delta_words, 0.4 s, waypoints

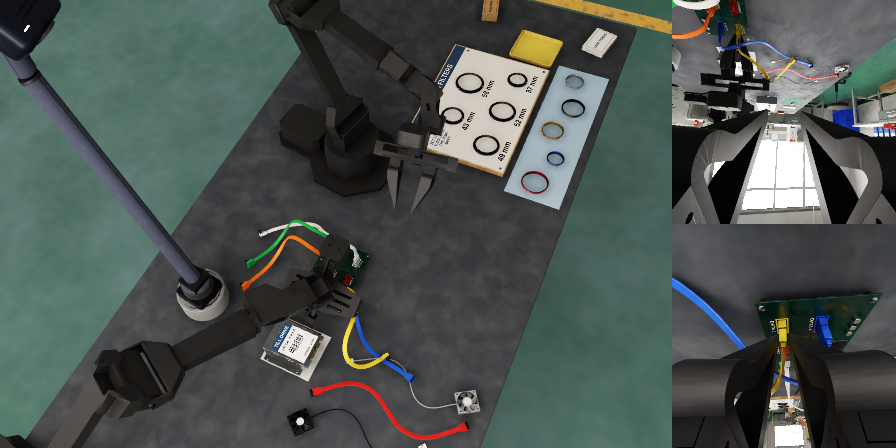R -89 1197 587, 21 87 44, -89 -1 45, 11. L 51 1003 667, -27 58 -77, 94 -1 -34, 29. Camera 1234, -6 85 53, 100 7 0

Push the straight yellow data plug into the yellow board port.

R left 2 down 2 away 1 tipaway 0 open 10 L right 0 tipaway 0 close 1
